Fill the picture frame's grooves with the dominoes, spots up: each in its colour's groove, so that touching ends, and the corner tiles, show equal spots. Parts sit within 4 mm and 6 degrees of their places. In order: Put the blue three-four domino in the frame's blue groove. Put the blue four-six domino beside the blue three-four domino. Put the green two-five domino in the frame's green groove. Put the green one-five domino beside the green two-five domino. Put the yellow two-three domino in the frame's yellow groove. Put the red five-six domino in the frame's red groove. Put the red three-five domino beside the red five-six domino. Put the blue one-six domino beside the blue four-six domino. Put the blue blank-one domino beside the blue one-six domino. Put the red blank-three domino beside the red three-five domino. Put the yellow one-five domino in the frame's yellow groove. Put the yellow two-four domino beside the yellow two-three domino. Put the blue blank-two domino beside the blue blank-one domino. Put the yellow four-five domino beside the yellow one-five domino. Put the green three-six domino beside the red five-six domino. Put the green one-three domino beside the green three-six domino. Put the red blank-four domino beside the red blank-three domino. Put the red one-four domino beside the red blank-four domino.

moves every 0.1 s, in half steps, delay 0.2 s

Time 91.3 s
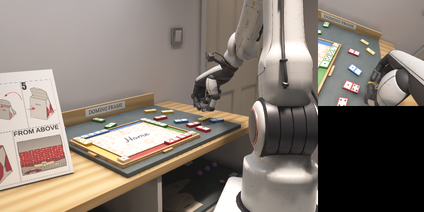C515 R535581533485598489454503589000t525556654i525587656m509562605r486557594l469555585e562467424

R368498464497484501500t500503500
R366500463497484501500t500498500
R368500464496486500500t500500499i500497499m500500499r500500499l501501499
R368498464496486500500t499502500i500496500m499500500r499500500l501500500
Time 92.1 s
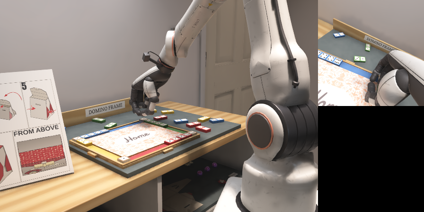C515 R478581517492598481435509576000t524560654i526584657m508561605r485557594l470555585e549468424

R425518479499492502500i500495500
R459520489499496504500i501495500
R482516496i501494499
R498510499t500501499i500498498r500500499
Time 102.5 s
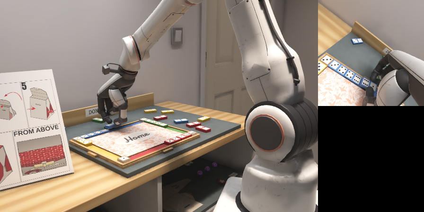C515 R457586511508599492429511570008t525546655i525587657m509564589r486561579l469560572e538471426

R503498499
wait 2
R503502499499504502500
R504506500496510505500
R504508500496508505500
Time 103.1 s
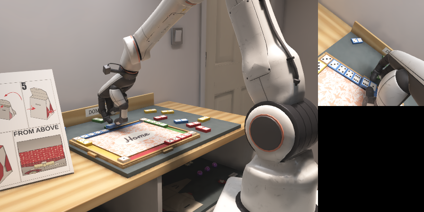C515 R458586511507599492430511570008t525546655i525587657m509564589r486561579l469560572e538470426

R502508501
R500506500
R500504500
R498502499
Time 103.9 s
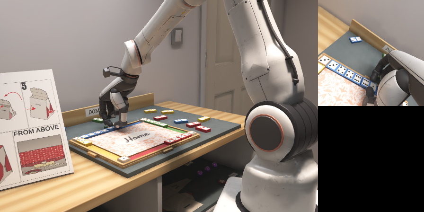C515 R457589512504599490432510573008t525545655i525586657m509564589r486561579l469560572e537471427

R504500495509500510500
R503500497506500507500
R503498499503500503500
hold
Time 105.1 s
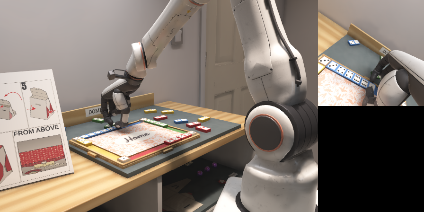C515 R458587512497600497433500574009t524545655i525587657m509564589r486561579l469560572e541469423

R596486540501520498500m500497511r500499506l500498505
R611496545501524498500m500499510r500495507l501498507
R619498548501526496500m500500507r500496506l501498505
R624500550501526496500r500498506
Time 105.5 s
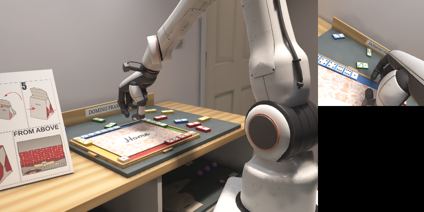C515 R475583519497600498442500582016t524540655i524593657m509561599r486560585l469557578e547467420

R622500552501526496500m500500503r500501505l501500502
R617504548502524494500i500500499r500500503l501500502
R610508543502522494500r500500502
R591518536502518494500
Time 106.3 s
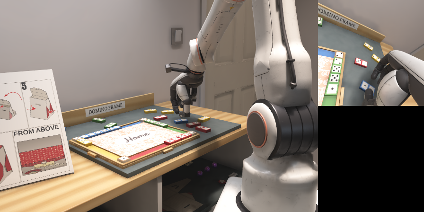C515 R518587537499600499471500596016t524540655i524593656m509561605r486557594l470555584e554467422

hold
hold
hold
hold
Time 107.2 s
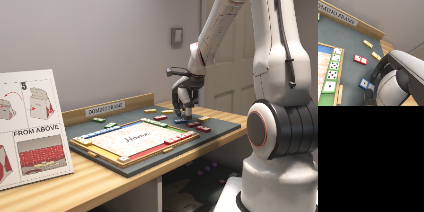C515 R519589538500600500471500596016t524540655i524593656m509561605r486557594l470555584e554467424

R501508498t500505500i500495500
R501516498
R501512498498500499500
Rt500502500i501495500
Ri501495500
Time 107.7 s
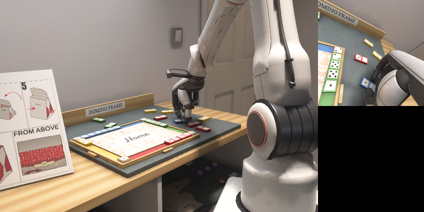C515 R519591538500600500471500596011t524543655i525590656m509561605r486557594l470555584e554468425

Rt500502500i501495500
Rt500499500i500499500
Rt500502498i500498498m500501499r500500499l500500499
Rt500504497i500496497m500500496r500500496l500500496
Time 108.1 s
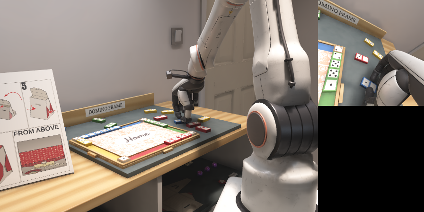C515 R519592537500600499471501596007t524545655i526586657m509561605r486557594l470555584e554468425

R500498500t501505497i501495497m500499495l501500496
R498486499502500501500i501495498m500500495r500500496l501501496
R494472498t501507498i501494498m500500495r500500496l501501496
R477460492500494500500m500500495r500500496
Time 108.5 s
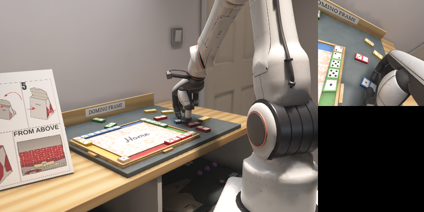C515 R519592538500600499471501596008t524544654i525586656m509561602r486557590l470556581e554468425

R455458483498488499500m500500496r500501496l500501497
R422468475496478499500t500506498m500500496r499501496l500501497
R399484467494472498500m500500496r499501496l500501497
R380494462492468497500m500500496r499501496l500501497
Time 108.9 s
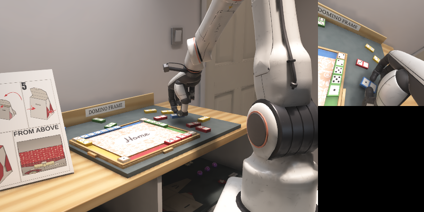C515 R514584536500600499467501594007t525545655i525586657m509561596r487557586l470557577e554467421

R374498460492466497500
R372500459492466497500m500502498r500502498l500501498
R380500462494468500500
R405506469496474500500
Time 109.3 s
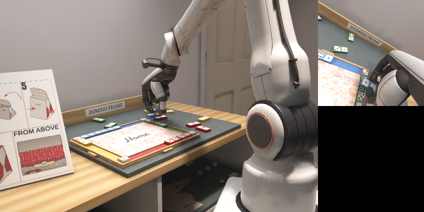C515 R490582528505600495446506584007t525545655i525586657m509561591r486558581l469558573e548468423

R434512478496482500500m500501499r499502499
R462516486497490503500
R485514494499496504500
R499508497
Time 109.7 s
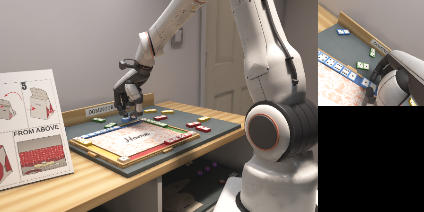C515 R469584521509599493431511572008t525545655i525586657m509563590r486560580l469559572e541470428

R501500498499500502500
R503498499
hold
hold
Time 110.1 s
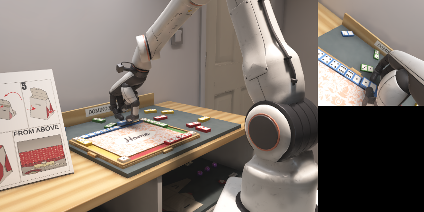C515 R467586521508599493429511570009t525545655i525586657m509564589r485561580l469559572e540471429

hold
R502502501497500503500
R502506501494500504500
R502508501495500502500
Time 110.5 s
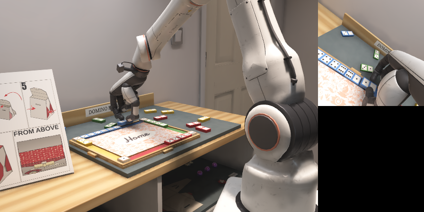C515 R467586521507599492429511570009t525545655i525586657m509564589r485561580l469559572e540471429

R500508500
R500506500
R498504499
R498502499
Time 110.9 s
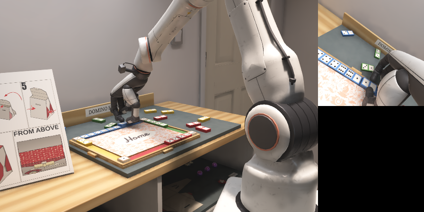C515 R467588521506599489429512570009t525545655i525586657m509564589r485561580l469559572e540472431

R498502499502500501500
R499502497505498504500
R502500494508498507500
R502500494509500510500
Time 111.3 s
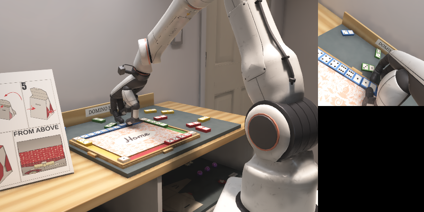C515 R466589521505599490429511570009t525544655i525585657m509564589r485561580l469559572e539472432

R504500495509502510500
hold
R503500497503500503500
hold
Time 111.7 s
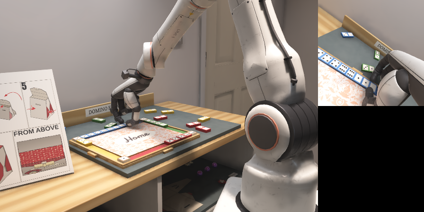C515 R466590521499600496429502570009t525544655i525585657m509564589r485561580l469559572e541471429

R503500499500500500500
hold
R501498498
hold
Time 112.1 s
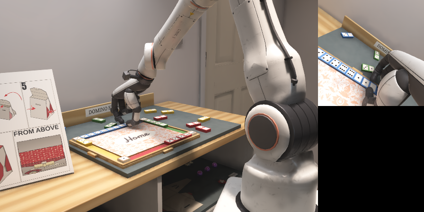C515 R466590521498600497428501570009t525544655i525585657m509564589r485561580l469559572e542471428

Rt500505498i501496498
R501500498t500502499i500499499
Rt500499500i500501500
R503492499t500498500i500501500
R504482501t500497500i500502500
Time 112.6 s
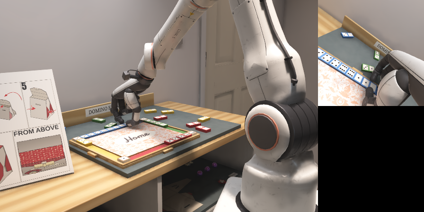C515 R466590520498600497429501570009t525545655i525586657m509564589r485561580l469559572e541471429

R513474511500502500500t500496500i499505500m500499502r500499502l500499502
R526472522500504500500t500496500i499507500m500499508r501496505
R547476541503508499500t500498500m500497511r500497509l501497507
R565484556503512499500m500498510r500499506l501499505
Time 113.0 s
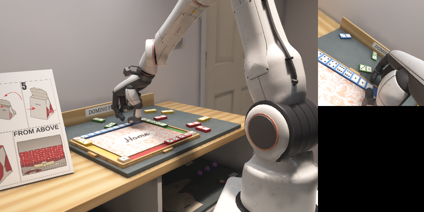C515 R468586522498600497429501571014t525541655i525589657m509563590r485560581l468558573e542470428

R579494568501514498500m500500508r500500504l502497505
R587498577501516498500r500500503l501498504
R582504573503514499500m500501503r500500503l501498504
R576508566503514497500r500500503
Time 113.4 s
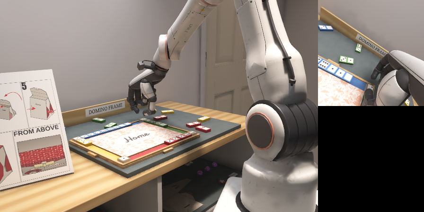C515 R483583536499600498436501577017t525540655i524594657m509561603r486557588l470555580e546471430

R560516550503512497500r500500503l501501502
R541522534503508497500l500501502
R521522518r500500502
R509514505
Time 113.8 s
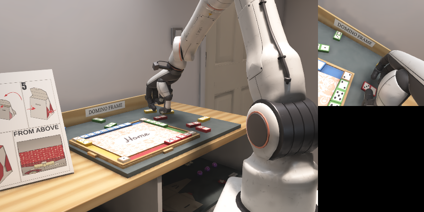C515 R497586549499600499443501583017t525540655i524594657m509562605r486557593l470555583e548473437

R501506498
R499502497
hold
hold
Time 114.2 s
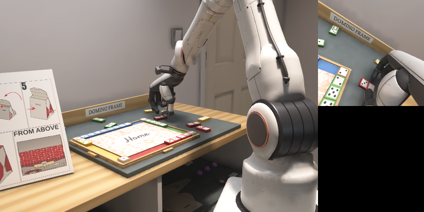C515 R499589551500600499444501583017t525540655i524594657m509562605r486557594l469555584e548474440

R501506496t500503500i500497500
R501514496t500505500i501495500
R501512498i501495500
Rt500503500i501495500
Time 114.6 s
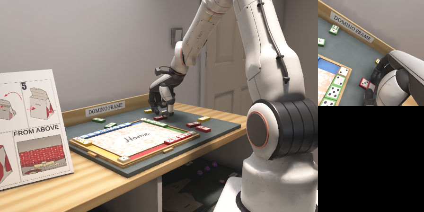C515 R499591551500600500444501583015t525541655i524592657m509562605r486557594l469555584e548475440

Ri500495500
Rt500502500i500495500
R501498498t499503500i500495500
Rt500500499i500498499r500500499
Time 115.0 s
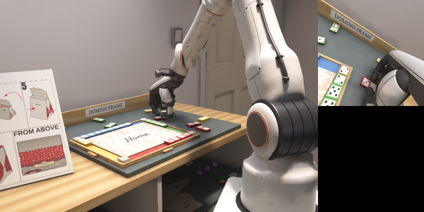C515 R499592551500600500444501583008t525545655i525586657m509562605r486557594l469555584e548475441

Rt500503497i501496497m500500497r500500497l501501498
R501498498t501505496i501494496m500499495r500500496l501501496
R501486498t501506497i501495497r500500496
R500472496t501507498i501494498m500500495r500500496l501501496
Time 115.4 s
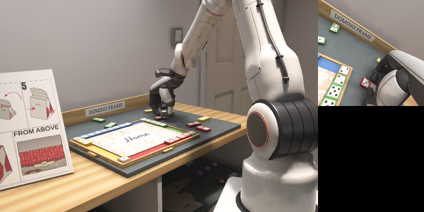C515 R499592551500600500444501583008t524544655i525585657m509562603r486557592l470556583e548475441

R501460492502506501500m500500495r500500496l501501496
R500456487500512500500r500501496
R499462478498520499500m500500496r500501496l500501497
R500478472498526499500m500500496r500501496l500501497
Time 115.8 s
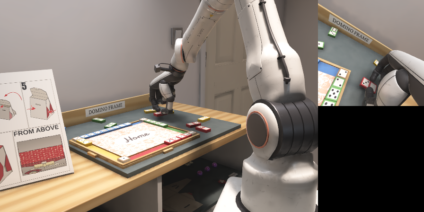C515 R499586550500600500447500585008t525544655i525585657m509561597r486557587l470557578e548473438

R499490468498528499500
R499496468498528499500m500501497r499501496l500501497
R500500466498530499500
R501500464499532497500m500502498r499502498l500501498
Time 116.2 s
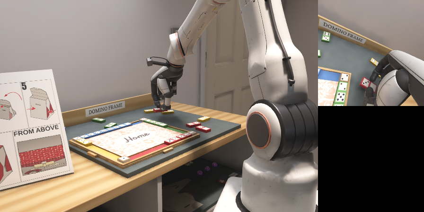C515 R499582544500600499464501593008t525544655i525585657m509561592r486558583l470558575e549470430

R499500461499536497500
R498500459498538499500
R498500452496546499500i501493497m500501499r500502499
R501500445496554499500
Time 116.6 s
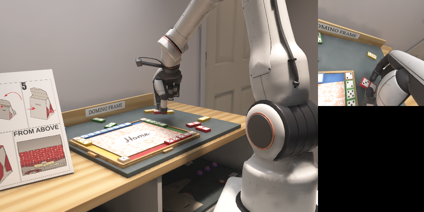C515 R499582537499600498490501599009t525544655i525585657m509564590r486560580l469559572e548468424

R500498436496564499500
R499500423494576498500
R497500416494582500500
R497500411494586500500
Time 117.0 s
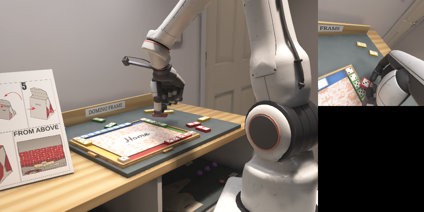C515 R499581524498600498534503594009t525544655i525585657m509564589r486561579l469559572e547467418

R499502410494588500500
R498504408491588501500
R497502409490586503500
R495502409492586504500
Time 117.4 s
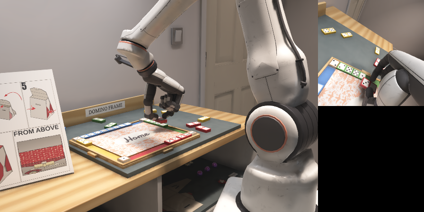C515 R499581506494600500584505554009t525544655i525585657m509564589r486561579l469559572e542467418

R495502409493586502500
R495502409492588504500
R496502413494586504500
R497502416494584504500
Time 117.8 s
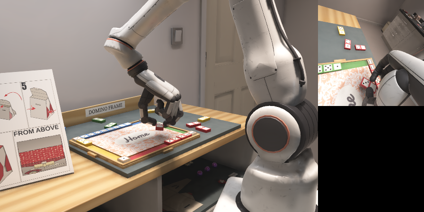C515 R498581487492600503599508491009t525544655i525585657m509564589r486561579l469559572e538469419

R497506428494570504500
R497514445497552503500
R498518465497532503500
R501518481495516502500
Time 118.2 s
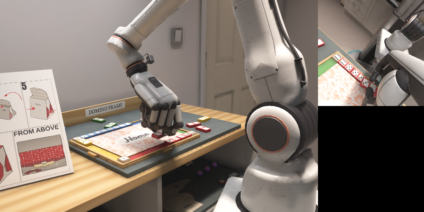C515 R497582471493599508578511438009t525544655i525585657m509564589r486561579l469559572e539468418

R500512494
hold
hold
R501500498500500500500
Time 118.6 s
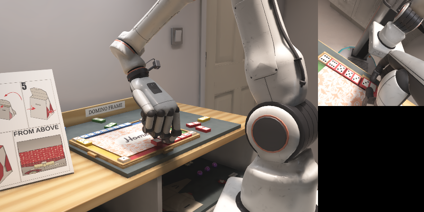C515 R497585467493599508571510430009t525544655i525585657m509564589r486561579l469559572e540468419

R501504498503500497500
R501508498505500491500
R501508498
R501510498
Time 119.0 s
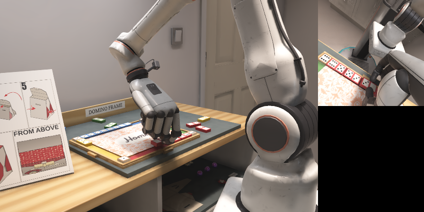C515 R497586467495599509571510430009t525544655i525585657m509564589r486561579l469559572e539468419

R503508499
R503504497
R505502498
R504502500500500500500
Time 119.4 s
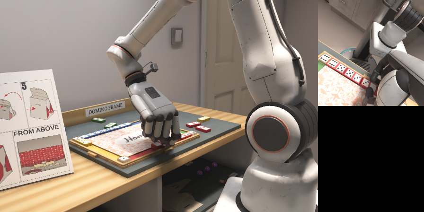C515 R498588467497599510571509430009t525544655i525585657m509564589r486561579l469559572e537469420

R502502501495500496500
R499502502493500491500
R499504504491500490500
R500502504491500490500
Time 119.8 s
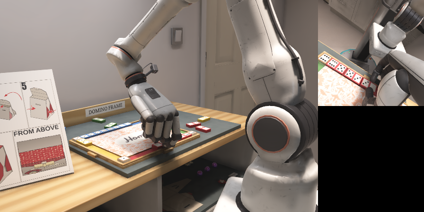C515 R498589467499600507571506430009t525544655i525585657m509564589r486561579l469559572e537469421

R502500505
R505500504
hold
hold
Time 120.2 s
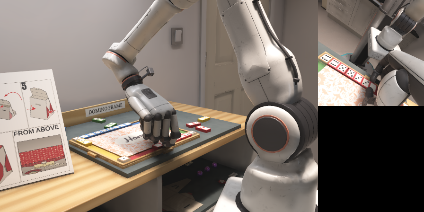C515 R498589468505600502571498430009t525544655i525585657m509564589r486561579l469559572e532472425

hold
hold
hold
R502500501
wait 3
R503502499t500504499i501497499
R503500499t500499500i500499500
R502490501i500501500
R504478506t500498500i499502500
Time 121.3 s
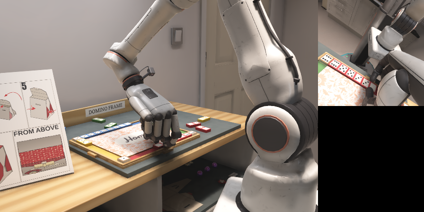C515 R499589468505600503571499430009t525544655i525585657m509564589r486561579l469559572e532472425

R514468520t500497500i499504500m500500501r500500501l500500501
R526466539t500495500i499508500m500499507r500500504l500499502
R543476569497500501500t499497499i499507499m500499508r500497508l501497507
R554488595m499500508r500498505l501498505
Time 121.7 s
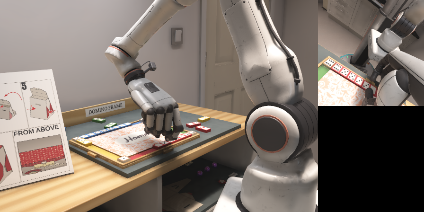C515 R501584471504600503571499430013t525541655i525588657m509564590r486561580l469559573e534471425

R566498610500500500500t500501500m499499508r500497508l501498508
R568500615502500501500m500499507r500498507
R569500617502500501500m500498506r500498505l501499505
R568500617502498501500m500500503r500500503
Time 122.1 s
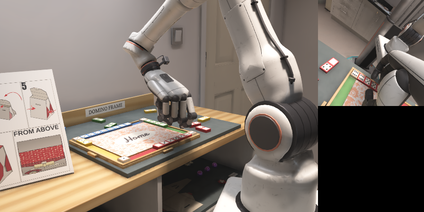C515 R512582492503600501571499430018t524539655i524594656m509563601r486558589l469556581e536474432

R569500617502498501500
R568500615502500501500m500500501l500500501
R567506612502500501500
R565512607502498501500i500499500
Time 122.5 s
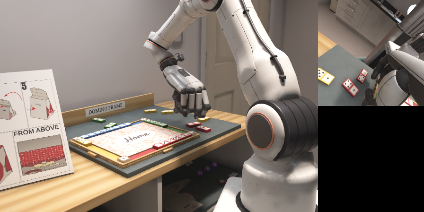C515 R527582518501600500571499430017t524540655i524594656m509562605r486557594l470555584e538481447

R552520585
R535526560
R519526535
R510520514
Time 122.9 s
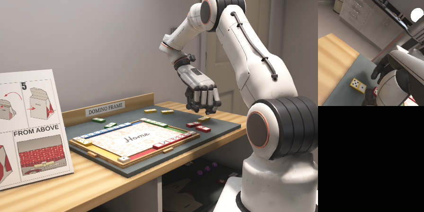C515 R539585539500600498572499430016t524540655i524594657m509561606r486557594l469555585e540493462

R502510501
hold
hold
hold
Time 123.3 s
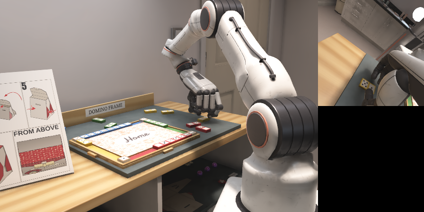C515 R541589542500600500572499430016t524540655i524594657m509561606r486557594l469555585e541497466

hold
hold
R499496497
hold
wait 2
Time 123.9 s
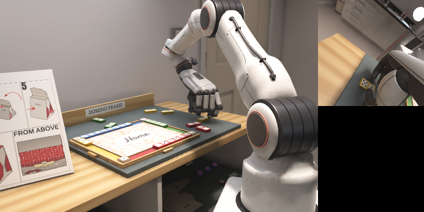C515 R540589542500600500572500431016t524540655i524594657m509561606r486557594l469555585e541497466

R499508497t500504500i501495500
R499516497
Rt500504500i501495500
R501502498i500495500
R501498498500500500500t500502500i500495500
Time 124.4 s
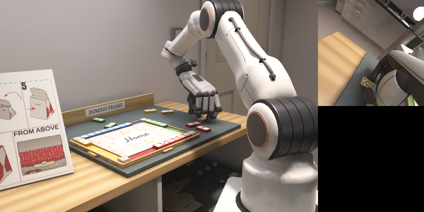C515 R540591542500600500572500431011t524543655i525590657m509561606r486557594l469555585e541498466

Rt500502500i500495500
Rt500499500i500499500
Rt500501499i500498499m500500499r500500499l501500499
Rt501503497i501496497m500500496r500500496l501501497
R501496498t501505497i501494497m500499495l501501496
